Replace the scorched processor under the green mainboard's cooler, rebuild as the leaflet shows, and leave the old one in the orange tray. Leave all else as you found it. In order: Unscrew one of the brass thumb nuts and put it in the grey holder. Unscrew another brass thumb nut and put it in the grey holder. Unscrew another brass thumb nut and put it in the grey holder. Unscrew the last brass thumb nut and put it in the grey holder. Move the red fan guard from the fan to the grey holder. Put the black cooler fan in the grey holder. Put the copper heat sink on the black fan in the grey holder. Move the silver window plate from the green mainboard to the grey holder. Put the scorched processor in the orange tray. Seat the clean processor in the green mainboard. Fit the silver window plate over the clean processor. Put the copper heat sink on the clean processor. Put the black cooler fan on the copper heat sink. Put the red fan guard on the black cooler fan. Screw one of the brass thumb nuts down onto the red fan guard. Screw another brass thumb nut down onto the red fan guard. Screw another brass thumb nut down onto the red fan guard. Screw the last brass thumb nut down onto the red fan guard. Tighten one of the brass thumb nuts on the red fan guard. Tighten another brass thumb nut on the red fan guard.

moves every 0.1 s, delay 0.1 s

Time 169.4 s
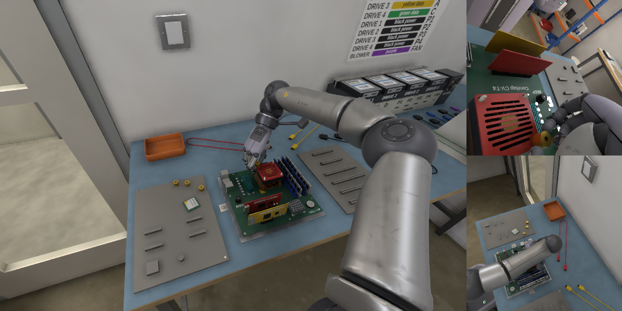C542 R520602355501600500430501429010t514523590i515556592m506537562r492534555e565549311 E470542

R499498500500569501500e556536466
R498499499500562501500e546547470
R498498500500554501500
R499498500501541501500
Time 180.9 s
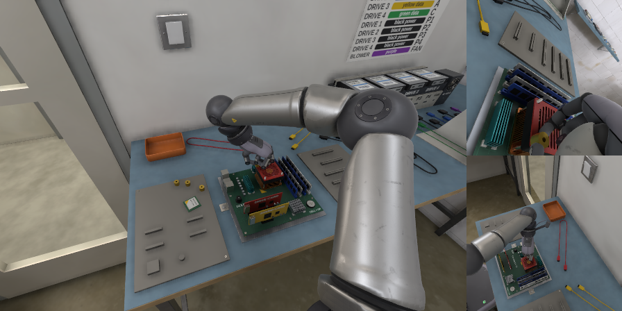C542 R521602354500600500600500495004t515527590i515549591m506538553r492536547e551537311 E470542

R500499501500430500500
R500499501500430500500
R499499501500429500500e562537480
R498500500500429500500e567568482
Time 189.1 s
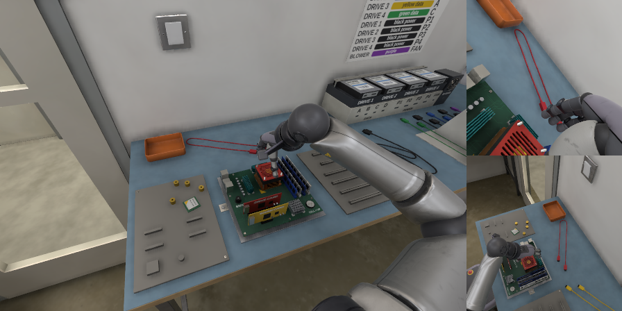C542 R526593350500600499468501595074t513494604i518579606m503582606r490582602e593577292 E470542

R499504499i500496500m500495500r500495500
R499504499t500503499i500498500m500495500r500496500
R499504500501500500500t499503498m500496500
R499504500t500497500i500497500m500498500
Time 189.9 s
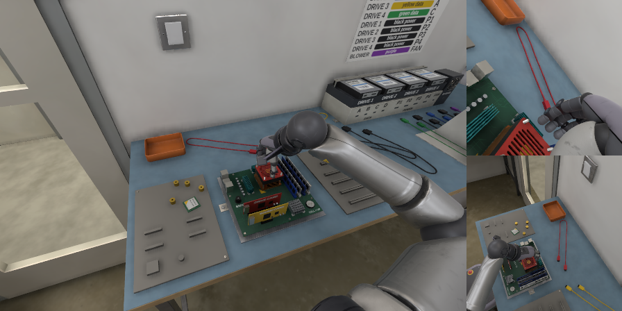C542 R526597350500600500468500595054t513505605i518571606m503573606r490573602e594578291 E470542

R499504500t500498500i500501500m500500499
R499504500t500497500i500503500m500501500
R499504499
R499505499
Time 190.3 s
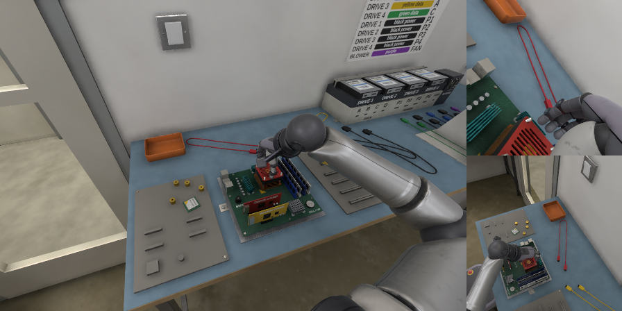C542 R526598351500600500468500595052t513507605i518571605m503572605r490573602e594579291 E470542

R499506499
R499505500
hold
Rt500498499
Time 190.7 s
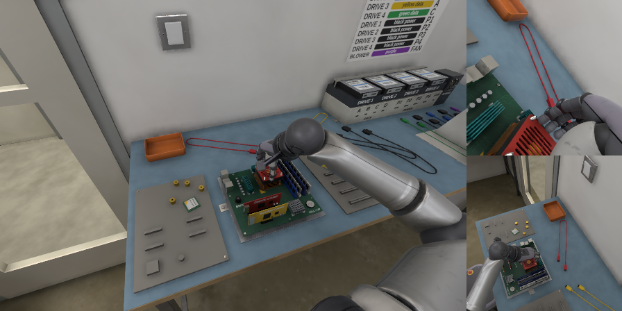C542 R526600351500600500468500595053t513506605i518572605m503572605r490573602e594580290 E470542

Rt500503500i500497500m500499500r500494500
Rt500507500i500496500m500498500
hold
Rt500507500i500495500m500497500r500497500
Rt501507500i500495500m500496500r500497500
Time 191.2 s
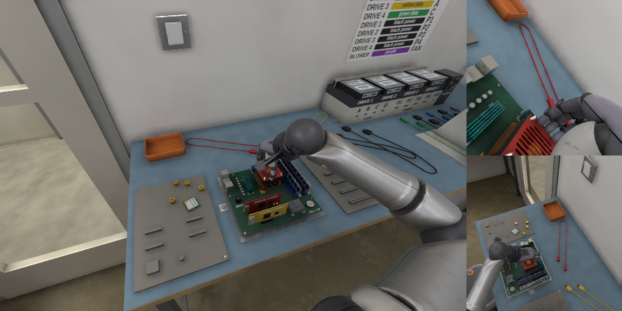C542 R526600351500600500468500595050t512508605i517570605m503571605r490567602e594580291 E470542

Rt501508499i500494499m500495499r500497500
Rt501509499i500494500m500495500r500497500
Rt501510499
Rt501511499i500493500m500495500
Rt501513498i500493499m500494499
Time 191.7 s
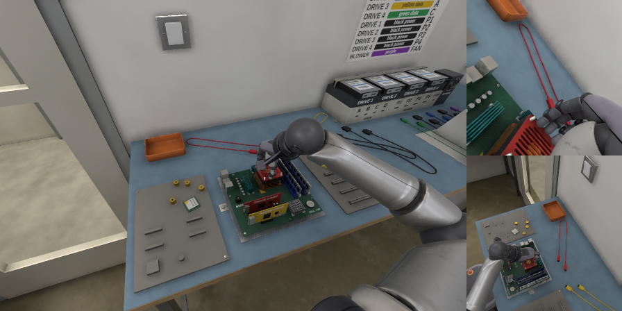C542 R526600351500600501468499595045t513511605i518567606m503569606r490563602e594580291 E470542

hold
hold
R500501500
R500500500
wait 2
R499499500
R499497500
R499495500
R499489500
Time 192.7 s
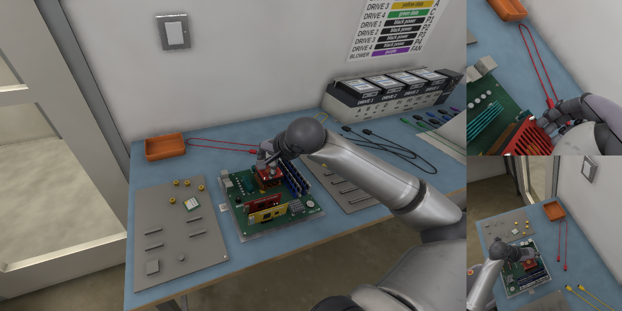C542 R526599351500600500468500595045t513511604i518567605m503569605r490563602e594580290 E470542

R499482499
R498480499
R497482498
R492488496
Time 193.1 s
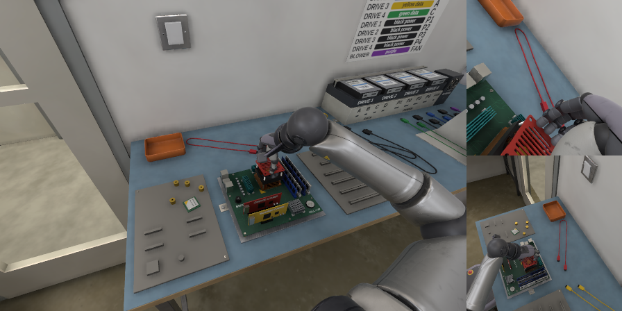C542 R526594351500600500468500595045t513511604i518567605m503569605r490563602e593577291 E470542

R487493492
R477498486
R466500479
R456501473
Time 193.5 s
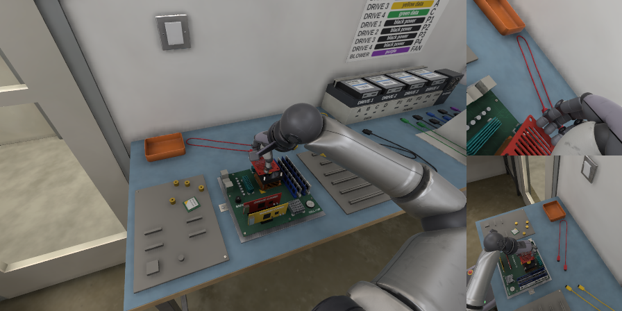C542 R520592347500600500468500595045t513511604i518567605m503569605r490563602e592573293 E470542

R449501469
R445501467e472457521
R444502466e465454521
R444502466
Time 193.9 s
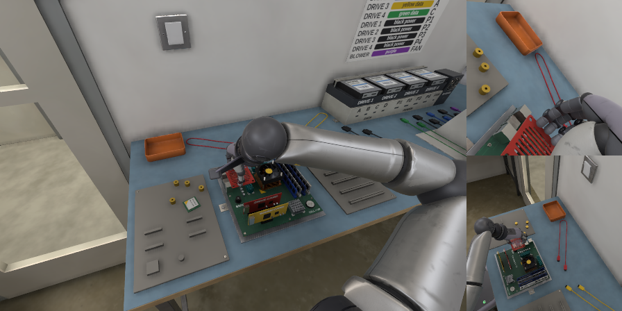C542 R502592337501600501469500595045t513511604i518567605m503569605r490563602e585559299 E470542

R444501466
R444501466
R444501466
R444502466
